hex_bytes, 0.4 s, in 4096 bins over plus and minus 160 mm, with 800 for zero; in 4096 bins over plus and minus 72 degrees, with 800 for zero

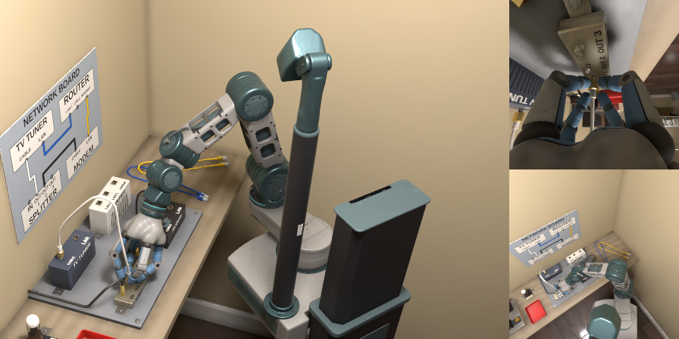R -219 1245 1170, -28 81 -51, 36 -41 -84, 24, tips 0 -22 157, 22 0 157, 0 21 157, -21 0 157. Base. Camera 1312, 4 61 79, 100 -7 0

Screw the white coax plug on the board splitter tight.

8017DA8137308C666BD748007F680D80C80080180080E80A800800800800800800
